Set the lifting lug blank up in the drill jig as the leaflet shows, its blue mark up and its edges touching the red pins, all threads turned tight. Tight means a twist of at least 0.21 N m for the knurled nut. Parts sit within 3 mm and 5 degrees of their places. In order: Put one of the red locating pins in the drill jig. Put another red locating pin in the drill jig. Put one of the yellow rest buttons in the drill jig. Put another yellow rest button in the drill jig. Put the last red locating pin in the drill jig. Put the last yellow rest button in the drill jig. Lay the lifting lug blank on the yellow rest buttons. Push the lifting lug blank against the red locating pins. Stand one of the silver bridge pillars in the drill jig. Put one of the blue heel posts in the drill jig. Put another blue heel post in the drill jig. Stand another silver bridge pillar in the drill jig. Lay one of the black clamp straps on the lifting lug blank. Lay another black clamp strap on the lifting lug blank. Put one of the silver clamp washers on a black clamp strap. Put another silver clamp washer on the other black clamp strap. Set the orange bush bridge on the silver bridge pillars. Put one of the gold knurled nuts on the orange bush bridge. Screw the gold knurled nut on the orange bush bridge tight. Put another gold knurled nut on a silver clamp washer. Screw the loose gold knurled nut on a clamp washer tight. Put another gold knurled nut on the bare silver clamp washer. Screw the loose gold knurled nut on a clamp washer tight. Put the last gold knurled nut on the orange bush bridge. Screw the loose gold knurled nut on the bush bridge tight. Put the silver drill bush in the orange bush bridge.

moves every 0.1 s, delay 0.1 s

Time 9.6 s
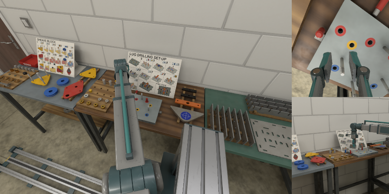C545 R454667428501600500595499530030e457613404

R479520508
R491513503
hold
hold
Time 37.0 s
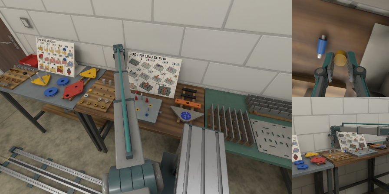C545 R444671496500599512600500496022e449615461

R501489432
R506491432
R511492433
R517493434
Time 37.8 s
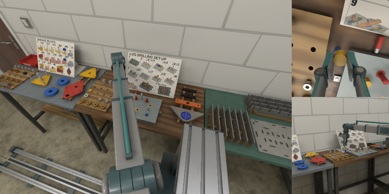C545 R451665452500599512600500496022e456610421

R544494448
R549496452
R553497456
R556500461
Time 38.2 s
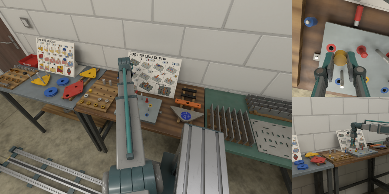C545 R466663434500599512600501496022e469609402

R559503465
R560509469
R560515473
R553523478
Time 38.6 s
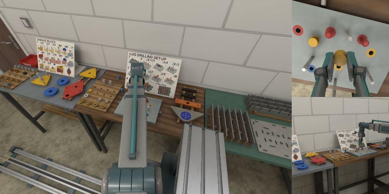C545 R486664421500599512600501496022e486610389

R545529484
R529529490
R516524495
R506515498
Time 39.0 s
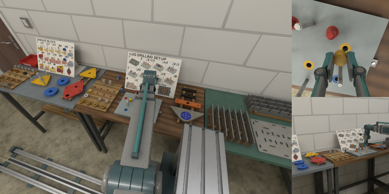C545 R502673414500599512600501496022e499617383

hold
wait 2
R500500500
R500501500500500501500
R500503501500500502500
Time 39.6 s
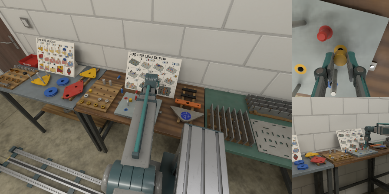C545 R504677414500599512600500496022e500620382

R500505501
R500506501
R500507500
R500507500
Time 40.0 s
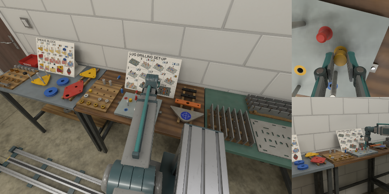C545 R504678414499599512600502496022e501622382

R500507500
R500507500
R500506500
hold
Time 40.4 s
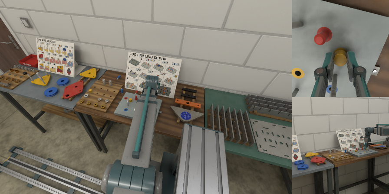C545 R504681414499599512600502496022e501624382

hold
hold
R500501500500500500510
R500501500500500500509
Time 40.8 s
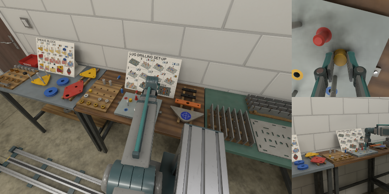C545 R504681414499599512600502496022e501624382

hold
hold
R500497500
R500489500
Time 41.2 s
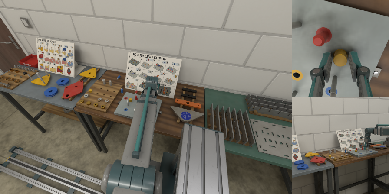C545 R504682414499599512600502496031e501625382

R500477501499500500500
R500463505498502501500
R500455513496503501500
R498457528494505501500
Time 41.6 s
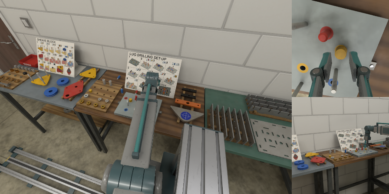C545 R504673415498599511600502495031e501619383

R495466543493506501500
R488484553492507501500
R482501557491507501500
R475515554491507501500
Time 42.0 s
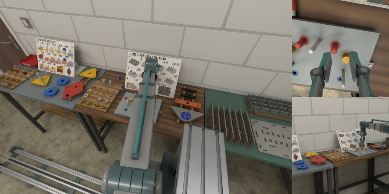C545 R502663429498600502599503487031e500608400

R468523549491507501500
R462527543492507500500
R457528537492506500500
R457528529493505500500
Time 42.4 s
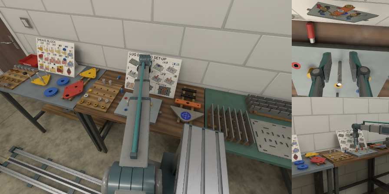C545 R490670446497600492598501479031e493614423

R461526522495504500500
R471522514497503500500
R482517508498502500500
R492510503
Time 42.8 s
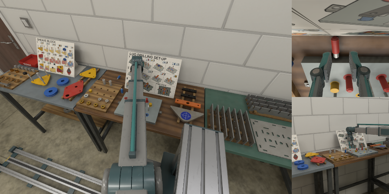C545 R477680454497599485597499474031e480623437

R497504501
hold
hold
R500502500
R500509501
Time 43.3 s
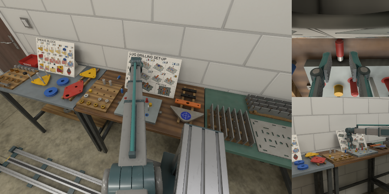C545 R477681454496599485596500474031e480624438

R499517502
R499519502
R500517501
hold
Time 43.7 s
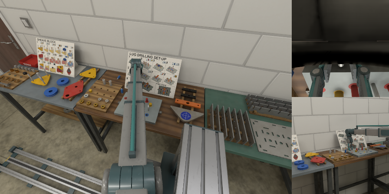C545 R476685454496599485597500474031e479628438

R500504500
R500501500
R500500500500500501477
R500500500
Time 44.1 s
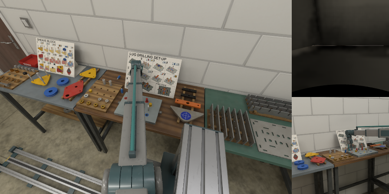C545 R476688454496599485597500474031e479630438

hold
hold
hold
hold
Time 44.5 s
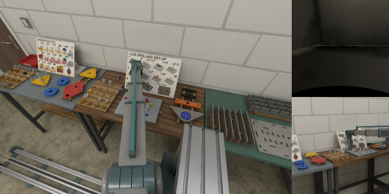C545 R476688454495599485597500474015e480630438

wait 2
R500491500
R500482499500501500500
R498472493500505499500
R496468485501510499500
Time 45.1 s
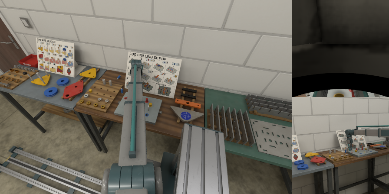C545 R476684454495599485596500473015e480626437

R494470475501516499500
R493474468501519500500
R493480464501521500500
R495484464501522500500
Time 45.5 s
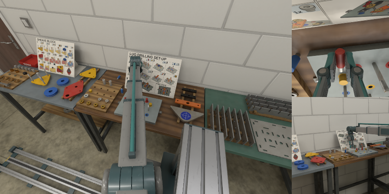C545 R475675447494599487591500458015e479619430

R497488464500522500500
R499490465500522500500
R500491466500521500500
R501492466500521500500
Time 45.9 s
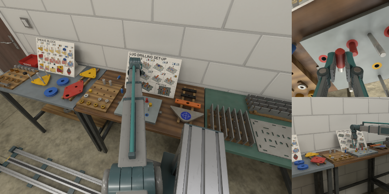C545 R473670435491599490577500436015e479615416

R503495465500522501500
R505499464500522501500
R508505464500522501500
R509512466499521501500
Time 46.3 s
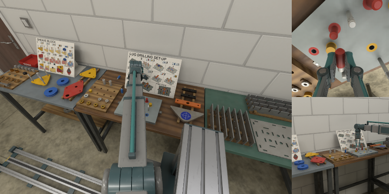C545 R474668421488599493555501416015e482614398

R508522471499520501500
R506530478499519501500
R504529487500515501500
R503523494500510501500
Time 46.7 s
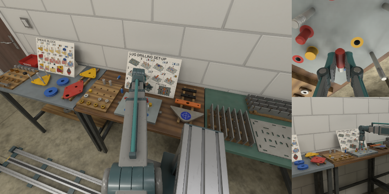C545 R477675412486599495536501407015e485619390

R501513498500505500500
hold
hold
hold
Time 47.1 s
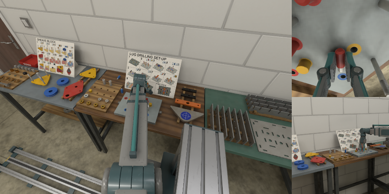C545 R477681410485599497527501404015e486624388

hold
R501503500
R501505500
R501505500
R500503500500500500511
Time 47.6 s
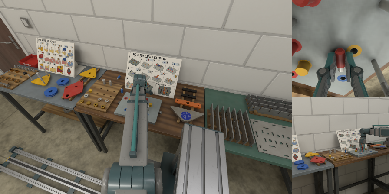C545 R477682410485599496527501404015e486625388

hold
hold
hold
R500500500499500501500
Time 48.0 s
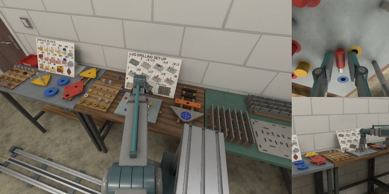C545 R477682410485599496527501404026e486625387

R501498500498500507500
R502495501496500513500
R503495501495500518500
R504497501494500520500
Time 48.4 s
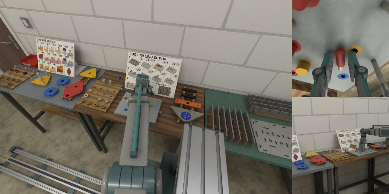C545 R478681410476597494527500404026e489626389

R503499501494500520500
R503499501494500520500
R503499501494500520500
R504499501494500520500
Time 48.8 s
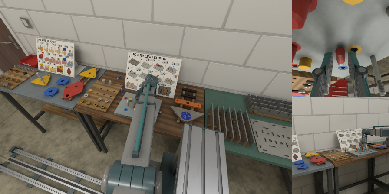C545 R479681411453587487527500404026e500629393

R504500501494500520500
R504500501495500519500
R503500501496500513500
R501500501498500507500
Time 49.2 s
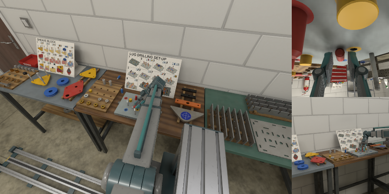C545 R480681411434573482527500404026e511636397

R500500500
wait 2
R500501500
R500503500500500500481
hold
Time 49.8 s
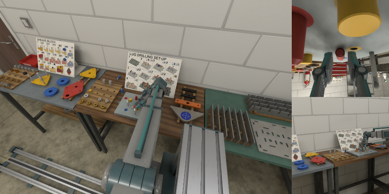C545 R480681411432571481527500404026e513638398

hold
hold
hold
hold
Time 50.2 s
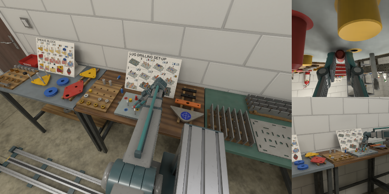C545 R480682411432570481527500404015e513638398

hold
hold
R500491501503499496500
R499482502506498492500
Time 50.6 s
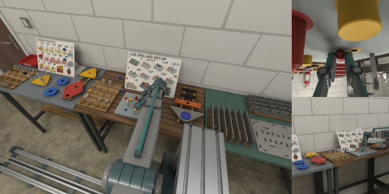C545 R480682411432571481527500404015e513638398

R497476505510497488500
R496476507512497485500
R494480511513497484500
R492483512513497483500
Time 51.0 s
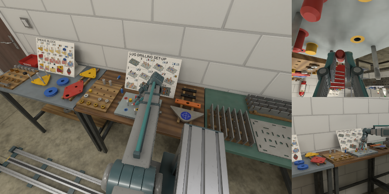C545 R479674413444582488531507405015e508628396

R490487514513497483500
R490489514513496482500
R489491514512496482500
R489493513512496482500
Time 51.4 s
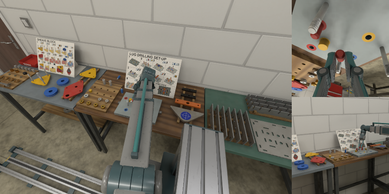C545 R476669418463593499537514408015e497618394

R488494513512496482500
R487495513512496482500
R487496512512496481500
R486497511511495481500
